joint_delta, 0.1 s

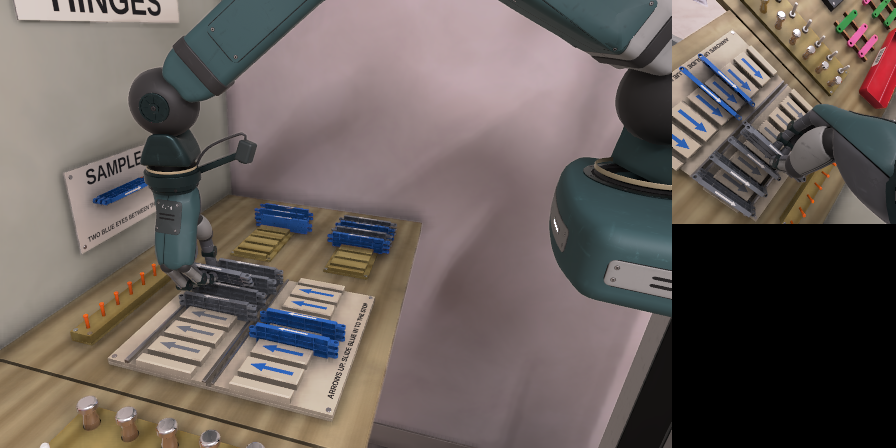R joints -24 53 78 49 -74, 585 206 89, 8 -60 -80, -11 79 -60, 5, tips 15 36 124, 24 55 125, 7 55 125. Torso joints 635. Base. Camera 215 647 414, 34 -85 -41, -92 -39 4

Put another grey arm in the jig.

R451523465512549495t499504499i500499500m500497499 B500500500
